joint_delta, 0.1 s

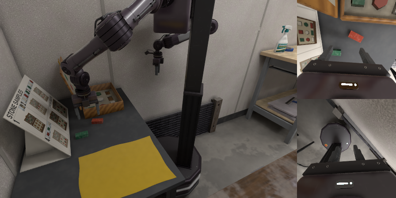R joints -55 12 -9 129 1 -74 14, 174 -196 917, 0 0 -100, 0 -100 0, 44. L joints 27 65 -58 85 -57 -17 46, 392 401 888, 3 -4 -100, -76 -64 0, 86. Torso joints 931. Base. Camera -116 992 1393, 25 -83 -50, -96 -29 -1

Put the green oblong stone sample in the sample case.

R500499501500499500500500 L516485495402497525430500 B500500500
